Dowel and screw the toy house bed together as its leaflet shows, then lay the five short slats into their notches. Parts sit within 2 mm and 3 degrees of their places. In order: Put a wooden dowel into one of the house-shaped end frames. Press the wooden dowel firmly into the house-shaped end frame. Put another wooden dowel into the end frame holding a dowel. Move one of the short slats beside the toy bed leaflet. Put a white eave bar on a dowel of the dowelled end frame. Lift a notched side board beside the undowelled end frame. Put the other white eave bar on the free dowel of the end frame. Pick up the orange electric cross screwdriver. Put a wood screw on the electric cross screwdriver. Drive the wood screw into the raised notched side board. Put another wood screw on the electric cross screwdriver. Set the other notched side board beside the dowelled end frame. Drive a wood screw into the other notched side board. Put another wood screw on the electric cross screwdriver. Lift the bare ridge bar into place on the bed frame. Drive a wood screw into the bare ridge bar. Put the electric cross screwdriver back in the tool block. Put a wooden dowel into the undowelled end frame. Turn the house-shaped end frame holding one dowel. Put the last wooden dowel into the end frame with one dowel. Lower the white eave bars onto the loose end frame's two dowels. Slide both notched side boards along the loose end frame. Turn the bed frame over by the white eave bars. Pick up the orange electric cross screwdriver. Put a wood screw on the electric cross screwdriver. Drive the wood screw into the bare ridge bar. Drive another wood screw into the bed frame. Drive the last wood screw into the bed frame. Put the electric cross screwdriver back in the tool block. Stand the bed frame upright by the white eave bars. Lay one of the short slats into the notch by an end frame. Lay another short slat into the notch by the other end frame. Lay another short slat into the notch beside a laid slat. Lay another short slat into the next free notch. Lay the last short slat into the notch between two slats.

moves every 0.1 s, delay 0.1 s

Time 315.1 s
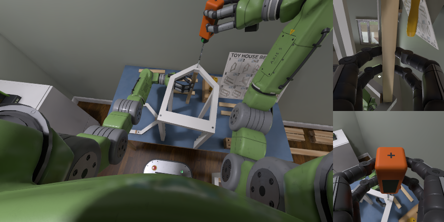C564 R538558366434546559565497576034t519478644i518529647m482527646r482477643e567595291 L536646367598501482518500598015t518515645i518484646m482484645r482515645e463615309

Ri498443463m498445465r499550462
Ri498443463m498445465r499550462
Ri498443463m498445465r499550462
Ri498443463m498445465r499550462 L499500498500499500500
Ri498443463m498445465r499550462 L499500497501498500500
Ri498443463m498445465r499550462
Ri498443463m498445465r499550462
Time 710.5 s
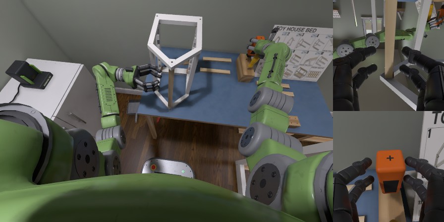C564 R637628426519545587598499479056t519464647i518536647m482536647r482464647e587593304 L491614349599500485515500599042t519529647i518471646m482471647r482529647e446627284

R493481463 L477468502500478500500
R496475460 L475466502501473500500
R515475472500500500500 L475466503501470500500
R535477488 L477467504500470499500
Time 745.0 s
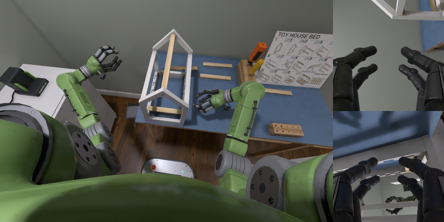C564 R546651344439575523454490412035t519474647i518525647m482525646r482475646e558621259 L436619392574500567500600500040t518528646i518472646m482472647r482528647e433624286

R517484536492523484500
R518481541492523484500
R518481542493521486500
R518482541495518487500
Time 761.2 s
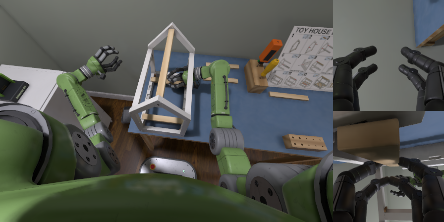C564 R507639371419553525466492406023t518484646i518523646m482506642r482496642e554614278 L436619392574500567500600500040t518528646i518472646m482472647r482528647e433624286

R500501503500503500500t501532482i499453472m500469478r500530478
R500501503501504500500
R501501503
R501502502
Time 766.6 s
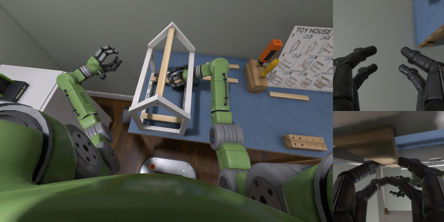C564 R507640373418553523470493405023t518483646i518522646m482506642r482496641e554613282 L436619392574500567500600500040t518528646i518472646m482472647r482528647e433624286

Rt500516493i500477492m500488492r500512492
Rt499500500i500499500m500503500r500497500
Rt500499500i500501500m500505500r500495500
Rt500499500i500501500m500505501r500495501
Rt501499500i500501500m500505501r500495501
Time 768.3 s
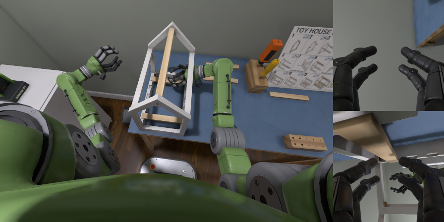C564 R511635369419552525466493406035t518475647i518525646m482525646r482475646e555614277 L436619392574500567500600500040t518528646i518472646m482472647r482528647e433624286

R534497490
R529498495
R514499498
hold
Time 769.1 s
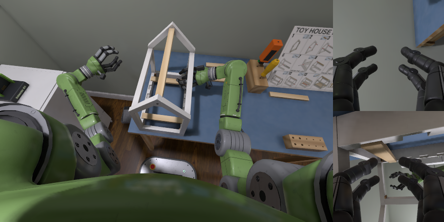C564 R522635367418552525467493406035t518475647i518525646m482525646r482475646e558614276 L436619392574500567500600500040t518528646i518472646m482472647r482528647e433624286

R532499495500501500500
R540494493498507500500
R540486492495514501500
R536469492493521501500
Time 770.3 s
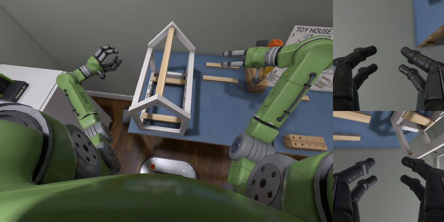C564 R573592361458564565409470471044t518470647i518530647m482530646r482470646e568601269 L436618392574500567500600499040t518528646i518472646m482472647r482528647e433624286

R556471494491526501500e519482514
R558477494491527501500e519483514
R560483495491528500500
R562491495491528500500
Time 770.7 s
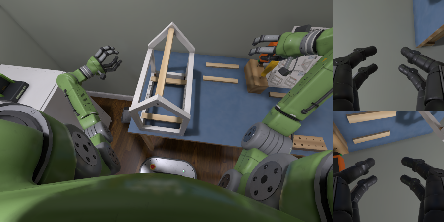C564 R595584359480571567406467507044t518470647i518530647m482530646r482470646e575596273 L436619392574500567500600500040t518528646i518472646m482472647r482528647e433624286

R562499494490528501500
R561507495490529501500
R560514495491529500500
R557523496491529500500
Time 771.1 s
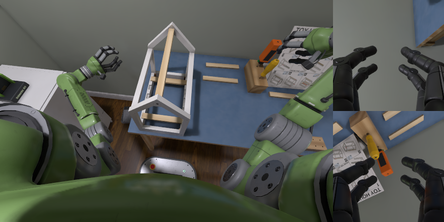C564 R622585357505581559419469549045t518470647i518530647m482530646r482470646e582588277 L436619392574500567500600500040t518528646i518472646m482472647r482528647e433624286

R554530496490529500500
R549537497490528500500
R545543497491528500500
R539549498491527500500
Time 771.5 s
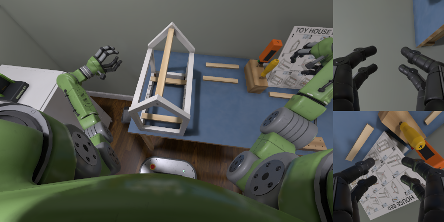C564 R645599354524589540447477582045t518470647i518530647m482530646r482470646e588588282 L436619392574500567500600500040t518528646i518472646m482472647r482528647e432624286

R533553499491527499500
R526557500492526499500
R520558500492526499500
R513555500492525499500
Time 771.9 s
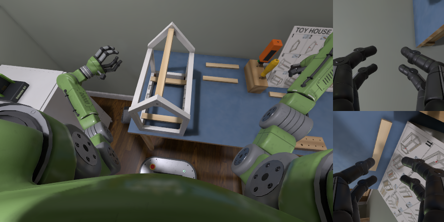C564 R661626353534593513488491599045t518470647i518530647m482530646r482470646e592592289 L436619392574500567500600499040t518528646i518472646m482472647r482528647e432624286

R506550501492522500500
R502540500494516500500
R500529500497510499500
R498516500
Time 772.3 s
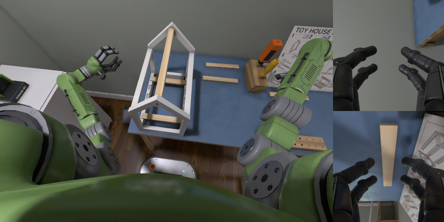C564 R663644353535594495514500599045t518470647i518530647m482530646r482470646e593591295 L436619392574500567500600499040t518528646i518472646m482472647r482528647e432624285

hold
hold
hold
hold
hold
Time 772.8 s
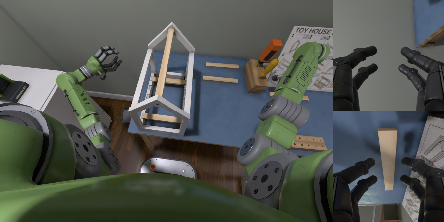C564 R662645353535593495514500599045t518470647i518530647m482530646r482470646e593592295 L436619392574500567500600500040t518528646i518472646m482472647r482528647e432624285

hold
R499499500
hold
R499499499500501500500
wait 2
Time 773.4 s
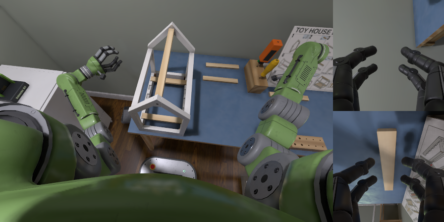C564 R662645353535593495515500599045t518470647i518530647m482530646r482470646e593592295 L436619392574500567500600500040t518528646i518472646m482472647r482528647e432624286

R501505498
R501510498
R501513498
R500512499
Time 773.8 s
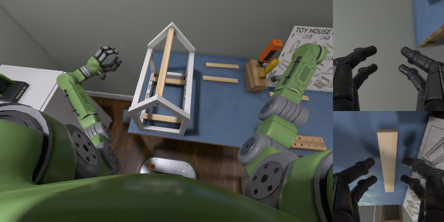C564 R663648353535593495515500599045t518470647i518530647m482530646r482470646e593593295 L436619392574500567500600500040t518528646i518472646m482472647r482528647e432624286

R499508499
R499504499
hold
hold
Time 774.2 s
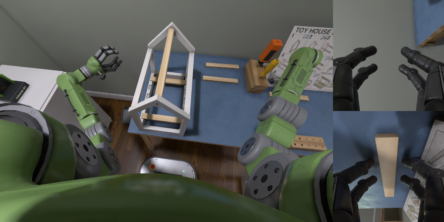C564 R663651353535593495515500599044t518470647i518530646m482530646r482470646e593594295 L436619392574500567500600500040t518528646i518472646m482472647r482528647e432624286

Rt500503500i500498500m500498500r500502500
Rt500509500i500492500m500492500r500508500
Rt500512500i500489500m500489500r500511500
Rt500512500i500489500m500489500r500511500
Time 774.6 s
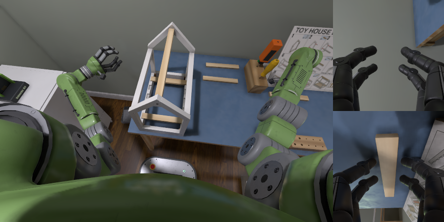C564 R663651353535593495515500599033t518477647i518525646m482524646r482476646e593594295 L436619392574500567500600500040t518528646i518472646m482472647r482528647e433624286

Rt500505500i500489500m500490500r500510500
Rt500500499i500501500m500495500r500504500
Rm500496500r500504500
R500503498t500519493i500477491m500480491r500520491
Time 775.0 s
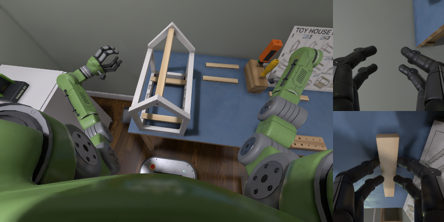C564 R663651353535593495515500599028t518478647i518522647m482516646r482484646e593594295 L436619392574500567500600500040t518528646i518472646m482472647r482528647e433624286

Rt500535482i500457475m500461474r500540474
Rt500543472i500445458m500453459r500547459
Rt501540473m500461466r500539466
R499499498t501539474i500444458m500462468r500538468
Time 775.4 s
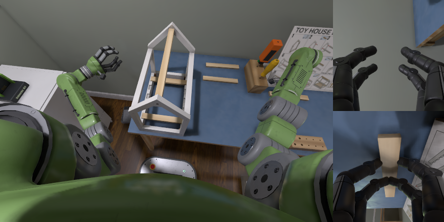C564 R663651353535593495515500599023t518483645i518522646m482505641r482496641e593594295 L436619392574500567500600500040t518528646i518472646m482472647r482528647e433624286

R499495498
R500490499t499537477i500445460m500464471r500536471
R500484499t499532482i500451469m500470479r500530479
R500479499t499526487i500457477m500476486r500524486
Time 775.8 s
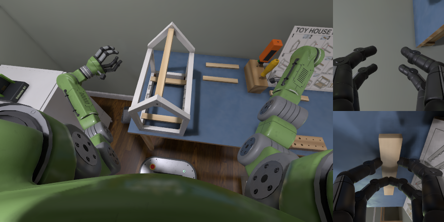C564 R663649353535593495515500599023t518483645i518522646m482505641r482496641e593593295 L436619392574500567500600500040t518528646i518472646m482472647r482528647e432624285

R499477499t500520492i500465484m500484492r500516492
R500484499t500519493i500467486m500486493r500514493
R499494499t500520492m500485492r500515492
hold
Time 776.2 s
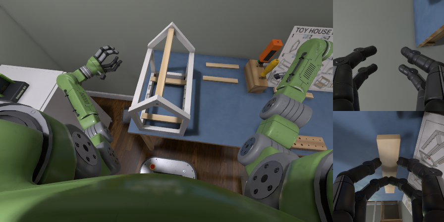C564 R663642353535593495515500599024t518481647i518521646m482505642r482495642e593590295 L436619392574500567500600500040t518528646i518472646m482472647r482528647e432624286

Ri500471487m500486493r500514493
R500498499t500520492i500472489m500487494r500513494
R500490497501495499500m500488494r500512494
R499481493503488498500i500473489
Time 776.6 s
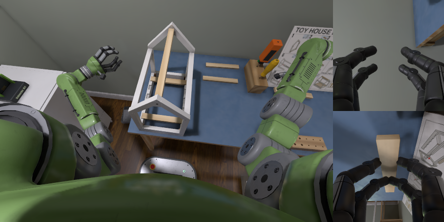C564 R663640352536593496512499599024t518482647i518521647m482506642r482495642e593591294 L436619392574500567500600499040t518528646i518472646m482472647r482528647e432624285

R496475483506480498500t500518492m500489494r500511494e490523472
R493474474507473497500t501520492i500471487m500487493r500513493e488528462
R489476468507470497500t501523490i500466484m500483490r500517490e486527459
R485476467507469497500t500526487i500462480m500479487r500521487e486522460
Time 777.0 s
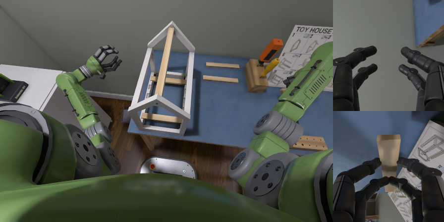C564 R660629344537591519475490596024t519482647i518521647m482505642r482495642e587601279 L436618392574500567500600500040t518528646i518472646m482472647r482528647e432624286

R479479468507469498500t500529485i500459477m500475484r500524484e486518463 Le500500501
R475481470507469498500t500531483i500456473m500472481r500527481
R471485473507468499500t500534481i500452470m500469478r500531478
R467487477507468499500m500470478
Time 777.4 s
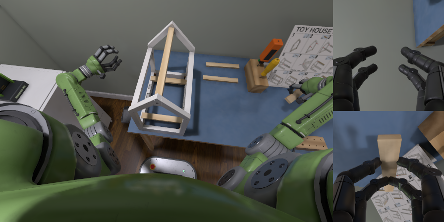C564 R649620332526586544434482573023t519482646i518521646m482505642r482495642e581607264 L436618392574500567500600500040t518528646i518472646m482472647r482528647e432624286

R463489481507468499500i500452469
R461491485507468500500
R459494489507468501500
R456497493507468501500
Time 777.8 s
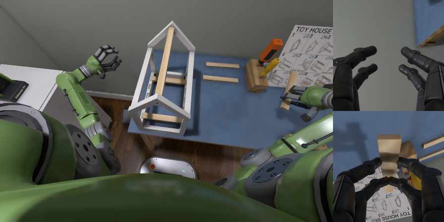C564 R634616327506581559411478539023t519482646i518521646m482505641r482495642e576609257 L436618392574500567500600500040t518528646i518472646m482472647r482528647e433624286

R454499497508468501500
R453501501508468501500
R452504506508467501500
R451506510508467501500
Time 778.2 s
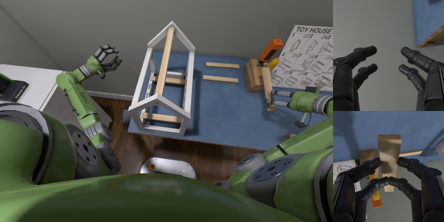C564 R613616326478574564403477492023t519482646i518521646m482505641r482495642e571609252 L436618392574500567500600500040t518528646i518472646m482472647r482528647e433624286

R452508513508468501500
R452511516508468502500
R453513520509468502500
R454514523509468502500
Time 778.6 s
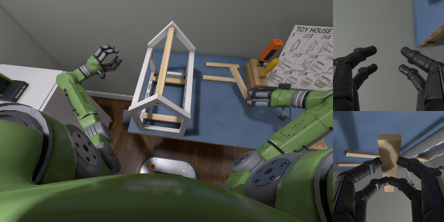C564 R592620333448566554418480446023t519482646i518521646m482505641r482495642e568609254 L436618392574500567500600500040t518528646i518472646m482472647r482528647e433624286

R456516525509469502500
R459517526510469501500i501453469r500530478
R462517527510469501500i501453469
R464515525510470501500i501452469
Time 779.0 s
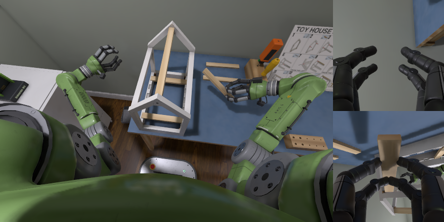C564 R571628345425559530458491410023t519482646i518521646m482505641r482495642e572609267 L436618392574500567500600499040t518528646i518472646m482472647r482528647e433624286

R462511520509475501500i501452469
R457506514507482501500i501452469
R447502510504491501500i501452469
R440500508i501452469
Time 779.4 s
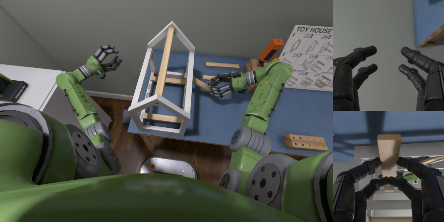C564 R551631351418555513485500401023t519482646i518521646m482505641r482495641e569610275 L436618392574500567500600499040t518528646i518472646m482472647r482528647e432624285

R438499508500500500500i501452469
R441499508i501452469
R448500507i501452469
R456500505i502452469
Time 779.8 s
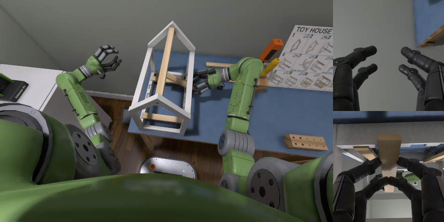C564 R529631355418556512485500401023t519482646i518521646m482505641r482495642e562615275 L436618392574500567500600500040t518528646i518472646m482472647r482528647e433624286

R465500504i502452469
R475499503i502452469
R487499501i502452469
Rt499531483i502455473m500472481r500528481
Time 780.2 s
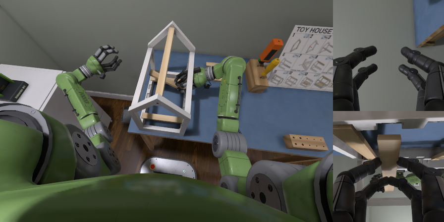C564 R515631357418556512485500401023t519482646i518521646m482505641r482495641e557617275 L436618392574500567500600500040t518528646i518472646m482472647r482528647e433624286

R500500499t499525488i502462480m500480488r500521488
Rt500519492i502470487m500487494r500513494
R501499499t500516494i502474490m500491496r500509496
R506499498500499500500i502474489r500510495
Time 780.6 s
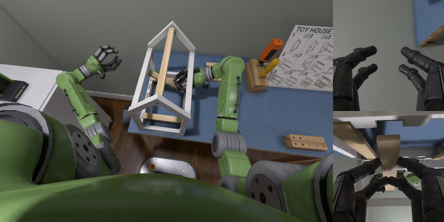C564 R515631357418556513485500401024t518482647i518521646m482505642r482495642e556617275 L436618392574500567500600500040t518528646i518472646m482472647r482528647e433624286

R510500497500497500500t500517493i502474489m500490495
R506503497500498497500i502475490r500510495
R500507499499499493500t500517493i502475490m500491495
R497508499499500492500i502475490r500509495
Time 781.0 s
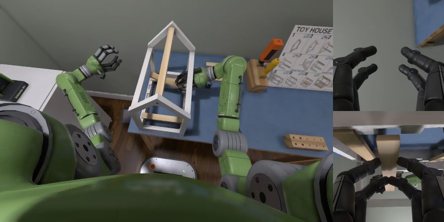C564 R517633356420560510487500401024t518481647i518521646m482506642r482494643e557616276 L436618392574500567500600500040t518528646i518472646m482472647r482528647e433624286

R497508499499500492500i502475490
R500507499499500493500i502475490
R503504499499500495500i502475490
R502503499500500496500i502475490
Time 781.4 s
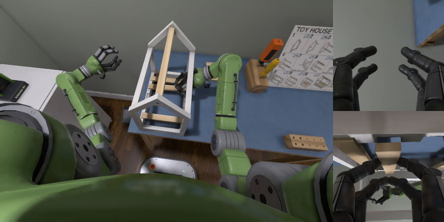C564 R517636356426567509487499401024t518481647i518521646m482506642r482494642e556616277 L436618392574500567500600500040t518528646i518472646m482472647r482528647e433624286

R500504499500500496500t500518492i502473488m500489494r500511494
R499505499500500496500t500517494i502475490m500491496r500509496
R499505499i502475490
R499506499500500499500t501518492i502473488m500488494r500512494
